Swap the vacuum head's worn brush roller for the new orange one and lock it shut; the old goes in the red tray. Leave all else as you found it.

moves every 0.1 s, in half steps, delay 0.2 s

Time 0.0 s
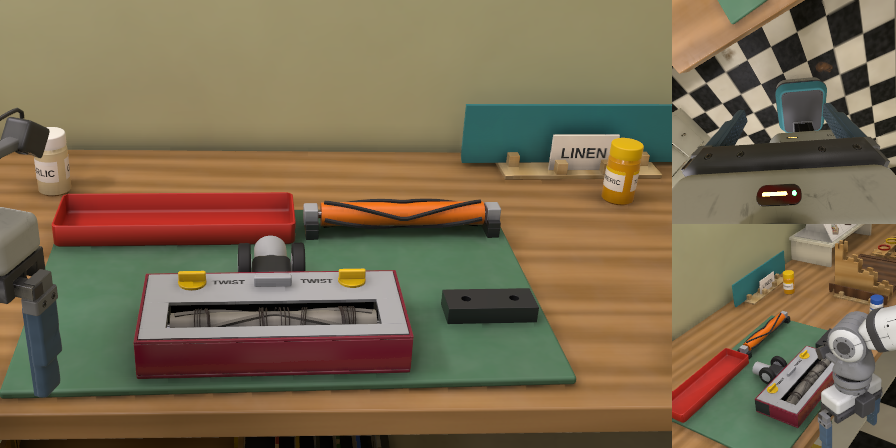C528 R437605397500600499596500471110e442509312

hold
B502500500
B509500500
B518500500
B527500500
B534500500
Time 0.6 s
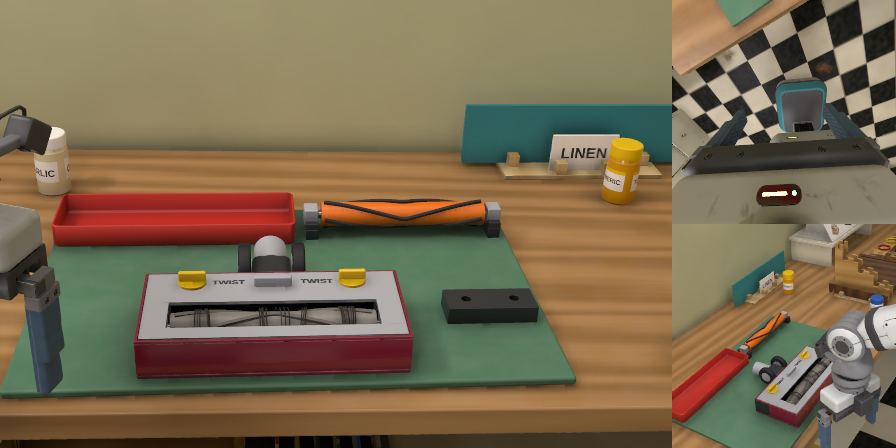C528 R437605399500600500596500471110e442509313

B541500500
B547500500
B552500500
B555500500
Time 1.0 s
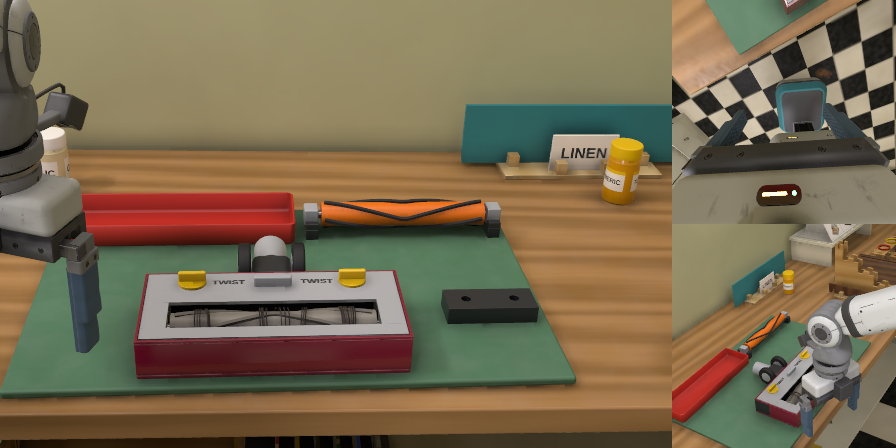C528 R442605415500600499596500471110e447509330

B556500500
B554500499
B552500499
B548500499
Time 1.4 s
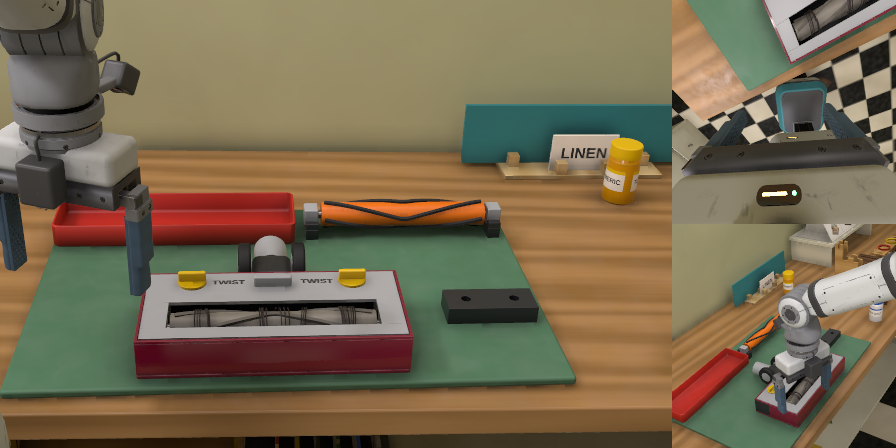C528 R449605437500600499596500471110e454509351

B542500499
B535500499
B527500499
B518500499
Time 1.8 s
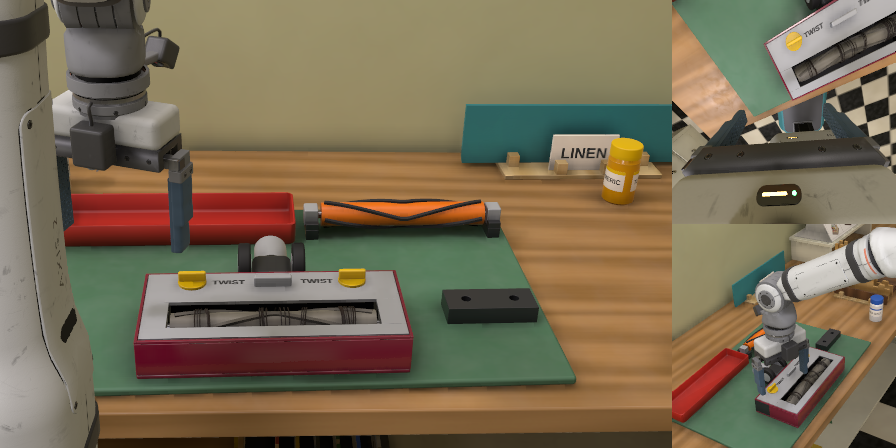C528 R453605452500600499596500471110e458509364

hold
hold
hold
R503502505500512500460 B500500500
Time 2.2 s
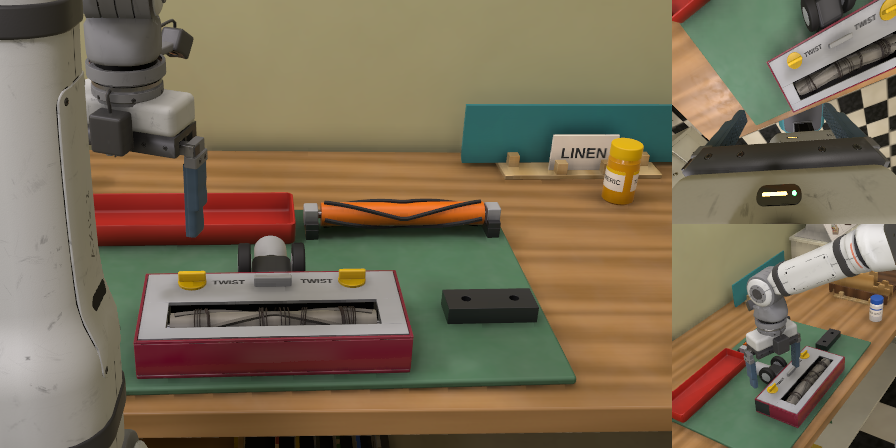C528 R455605457500600499596500471110e460509372

R508508512500528500460
R515512517500548500460
R519516521500560500460
R521518525503568500460
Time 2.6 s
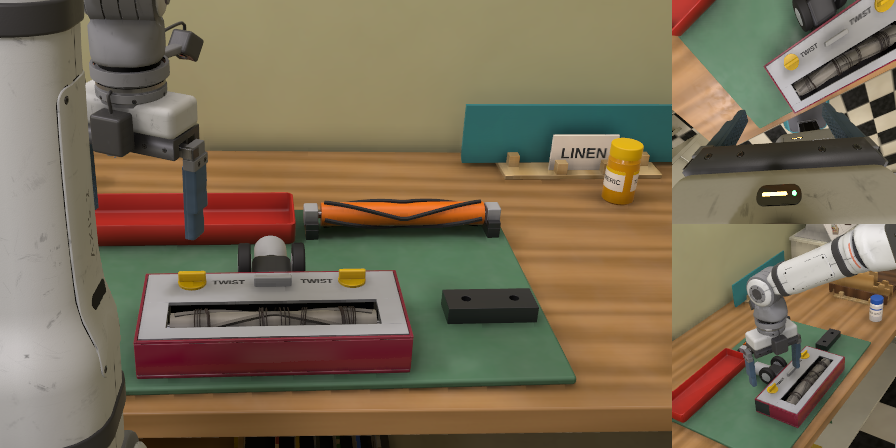C528 R456606459500600499591500459103e460509373

R521522525503568500460
R520522523501568498460
R521524525500570500460
R521524525500570500460
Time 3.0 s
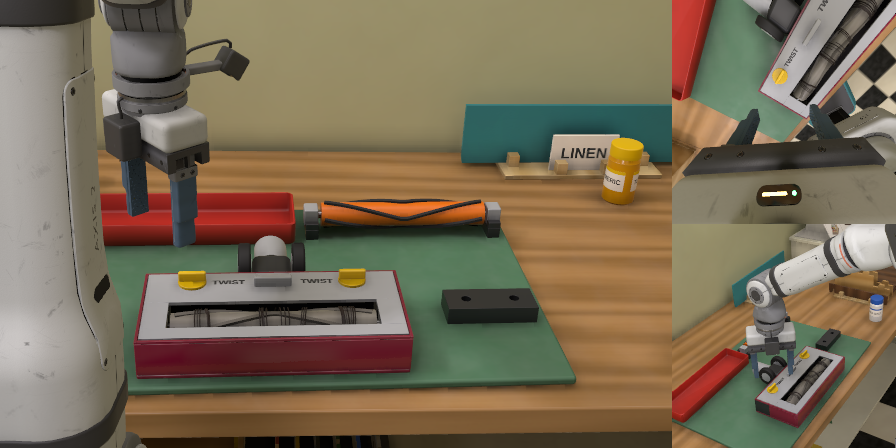C528 R460610463500600500563500423067e460509378

R520524523502566501464
R515520520500554500500
R512516514500538500500
R507508508500520500500
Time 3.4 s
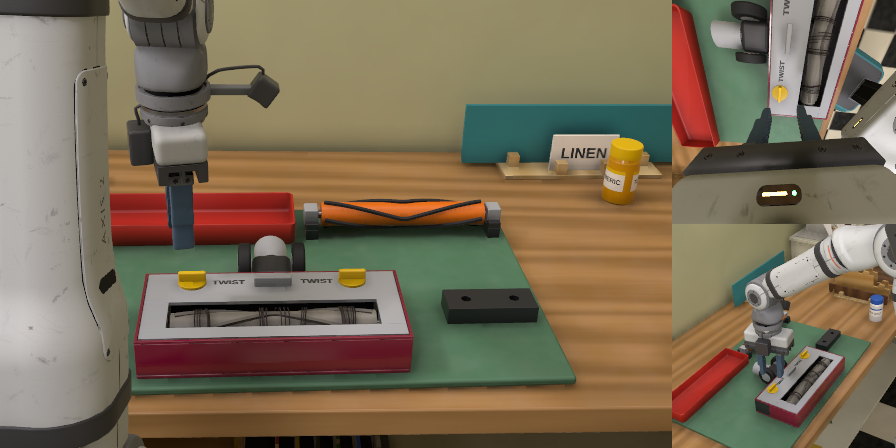C528 R464615468500600500521500402031e461511385

hold
hold
R498500499
hold
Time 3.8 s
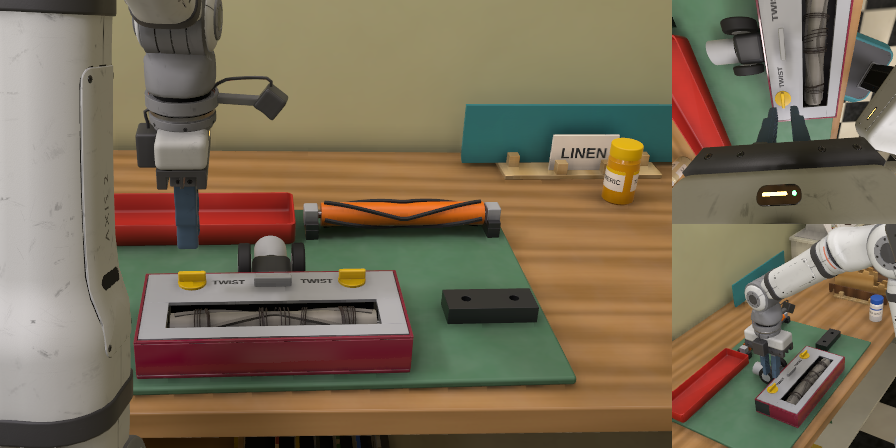C528 R465616470500600500508500400018e462511388

R500506500
R502514501
R502526501
R502538501
R502544501
R502542501
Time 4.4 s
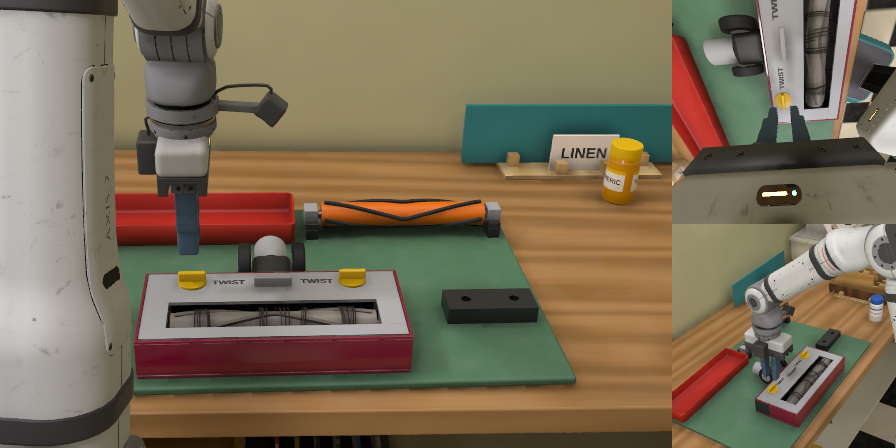C528 R465620470500600500509500400018e462512391

R500530500
R500520500
hold
R500502500
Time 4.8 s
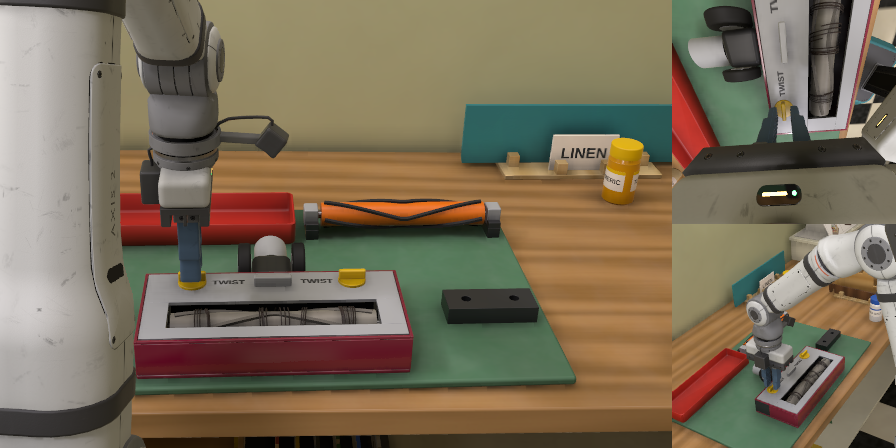C528 R466627470500600500509500400018e462513395

hold
R500500500500500500482
hold
hold
hold
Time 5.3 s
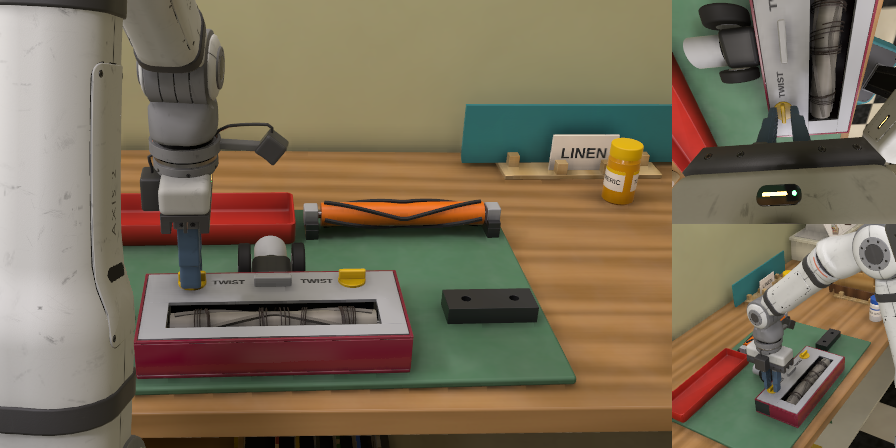C528 R466628470500600500509500400018e462513395

hold
hold
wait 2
R498500499500468500500
R498500499501432498500
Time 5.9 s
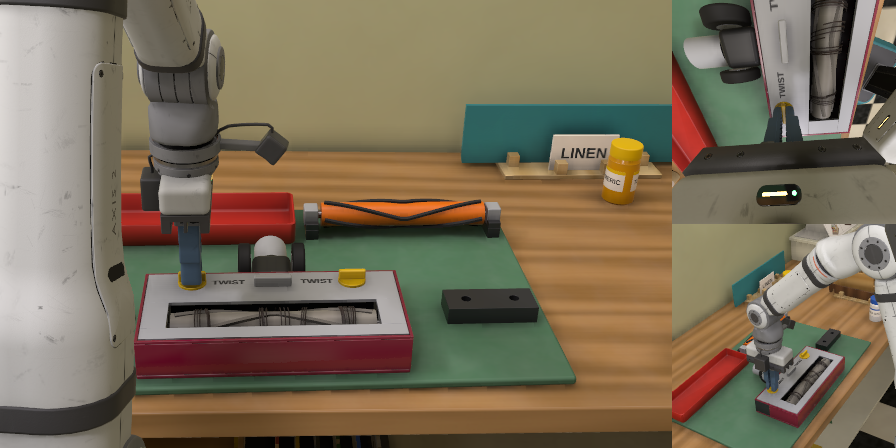C528 R466628470500600500509500400005e462513395

R500498500501406498500
R500498500500398500500
R500498500498394499500
R500498500500392497500
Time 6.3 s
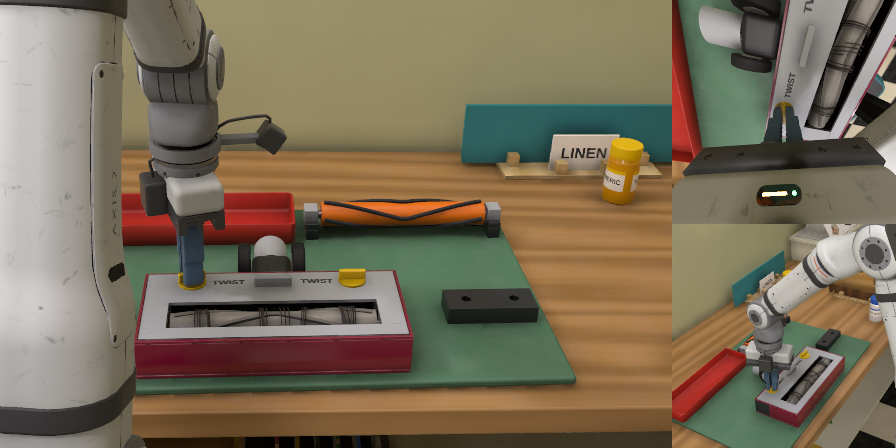C528 R466628470500600500545500411005e462513395

R500498500500392497500
R500498500500392500500
R498498499500392500500
R498498499500392500500
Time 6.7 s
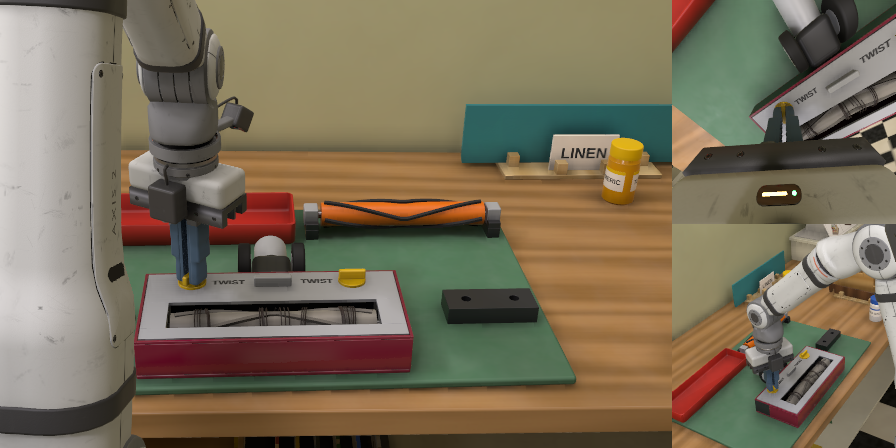C528 R466628470500600500594500465005e462513395

R498498499498392499500
R498498499500392497500
R498498499500392497500
R498498499498394499500
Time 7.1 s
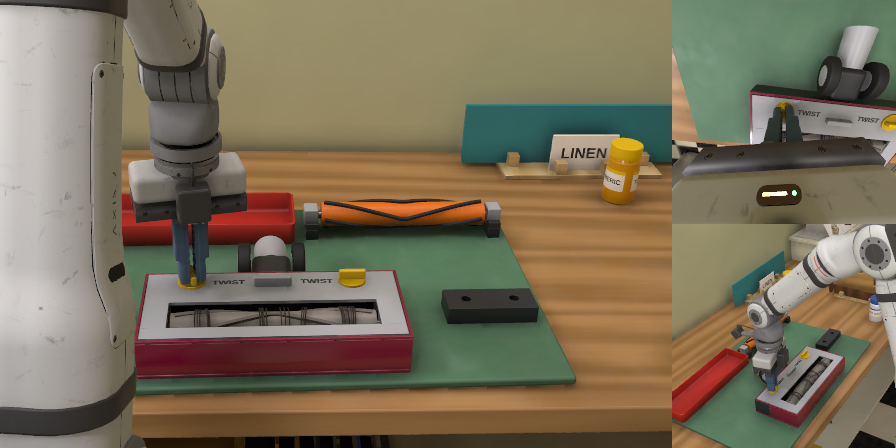C528 R466628470500600500593500538005e462513395

R498498499498394499500
R498498499498394499500
R498498499498400499500
R498500499498414499529
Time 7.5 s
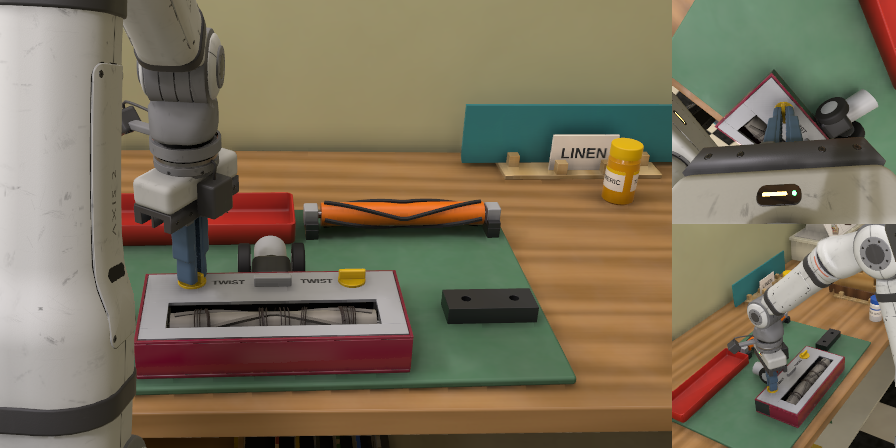C528 R466628470500600500543500590005e462513395

R498500499500446500500
hold
hold
hold
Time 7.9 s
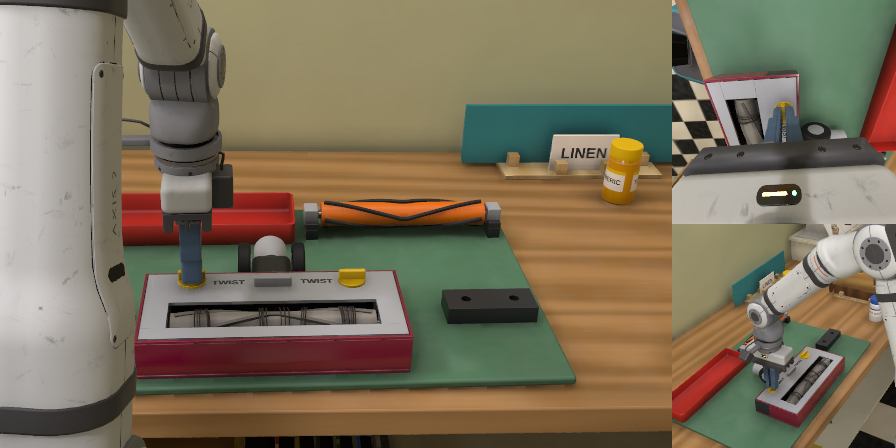C528 R466628470500600500486500599005e462513395

hold
hold
hold
R500498500500506500500
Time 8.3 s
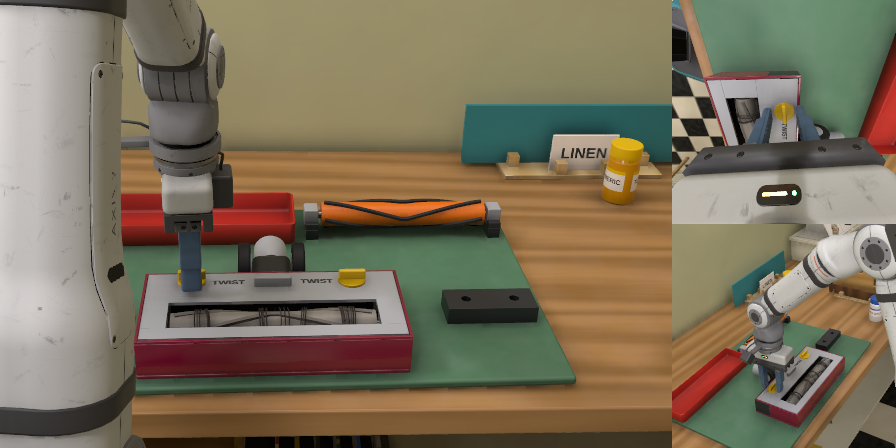C528 R466628470500600500485500599034e462513395

R500498500500536500500
R500500500500572500500
R500500500500600500500
R500500500500612500500
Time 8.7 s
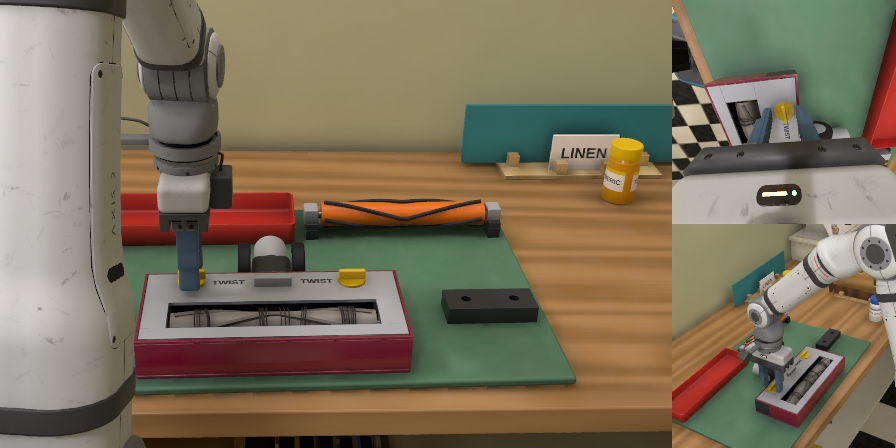C528 R466628470500600500500500600034e462513395

R500500500500618500500
R500500500502618501500
R500500500502618501500
R500498500502620501500
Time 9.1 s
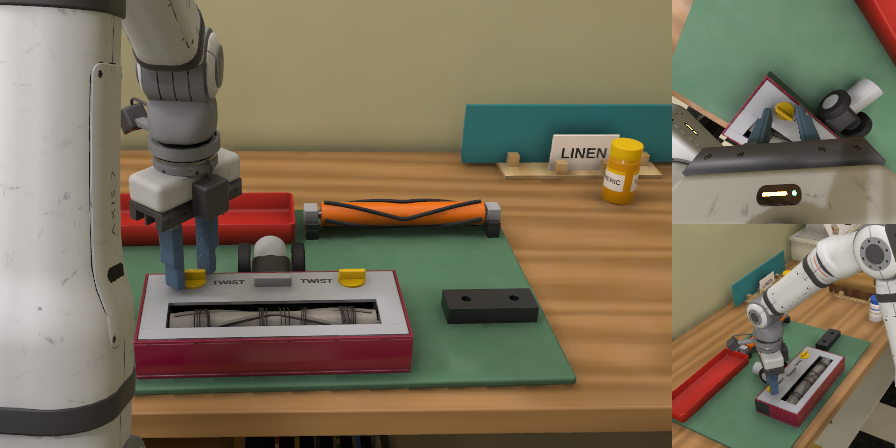C528 R466628470500600500577500564034e462513395

R500498500499620502500
R500500500499620502500
R500500500500618500500
R500500500502618501500
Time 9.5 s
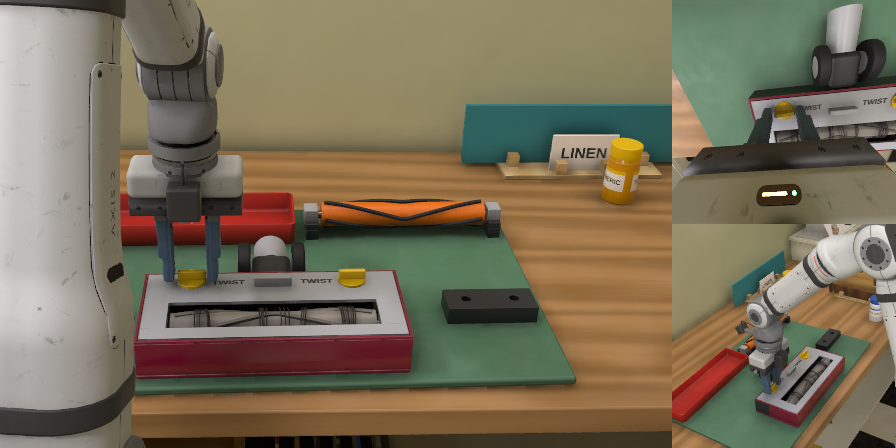C528 R466628470500600500600500497034e462513395

R500498500502618501500
R500500500502618501486
R500500500500610500500
R500500500500596500500
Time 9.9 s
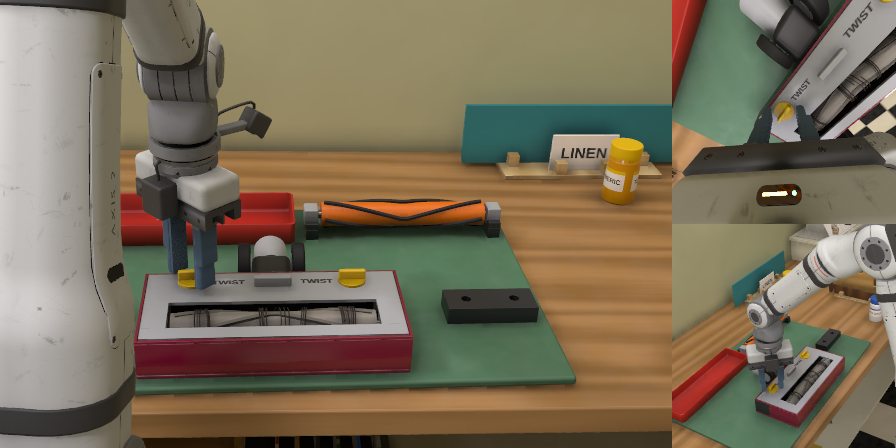C528 R466628470500600500565500424034e462513395

R500500500500560500500
hold
R500500500500504500500
R500498500500500500480
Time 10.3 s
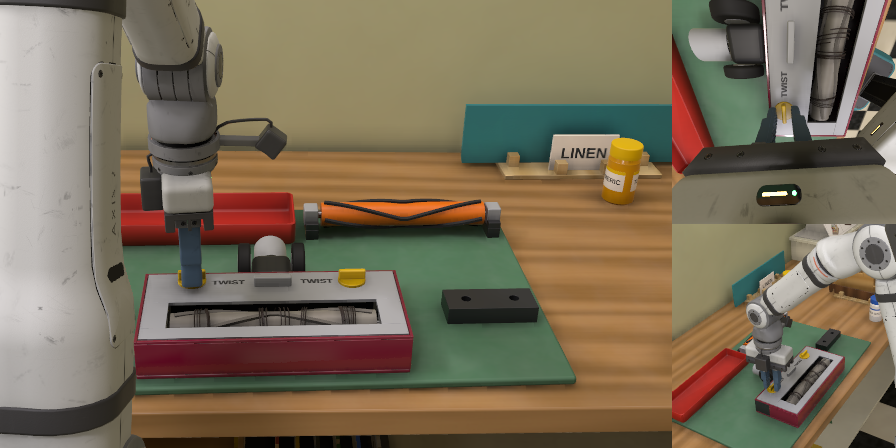C528 R466628470500600500516500401020e462513395

hold
hold
hold
hold
R500500500
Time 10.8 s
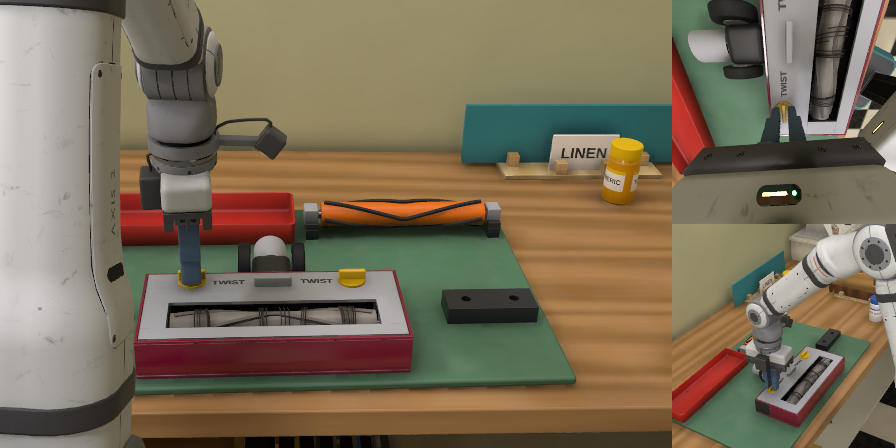C528 R466628470500600500516500401006e462513395

R500500500500494500500
R500500500500464500500
R500500500500428500500
R500500500500400500500
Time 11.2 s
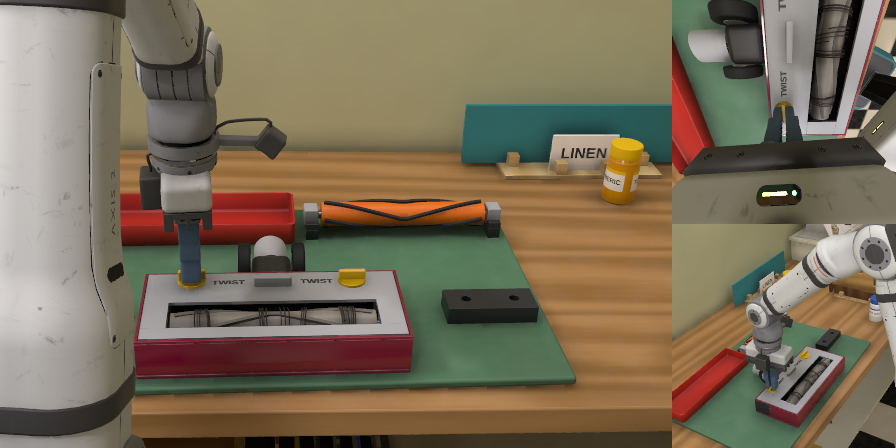C528 R466628470500600500517500401005e462513395

R500500500500386500500
R500500500500380500500
R500500500498380499500
R500500500498380499500
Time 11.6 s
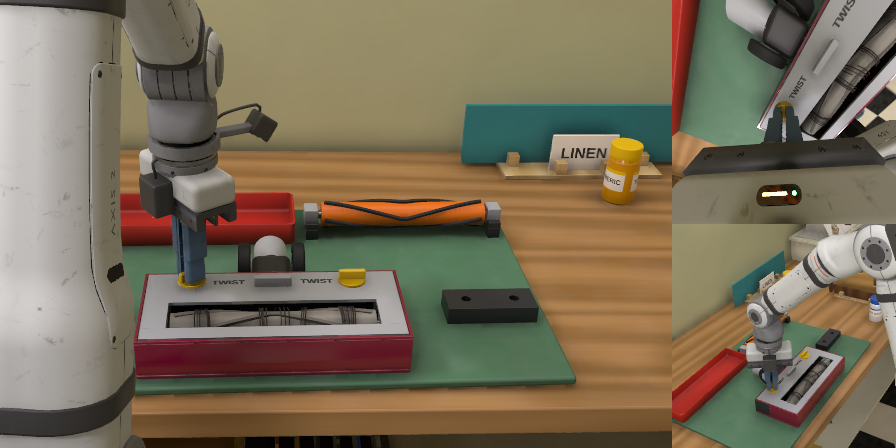C528 R466627470500600500578500437005e462513395

R500500500498380499500
R499500502500380500500
R499500502500380500500
R499500502498380499500
